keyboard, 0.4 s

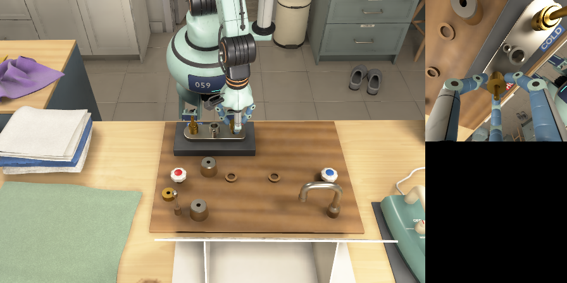R 46 789 812, -1 100 1, -5 -1 100, 36, tips 0 -25 147, 22 13 147, -23 14 147. Base. Camera 1738, -2 73 68, 100 3 0

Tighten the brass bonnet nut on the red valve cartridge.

> e1 x21 thumb 0 11 -6 index -15 -9 -10 middle 15 -9 -9
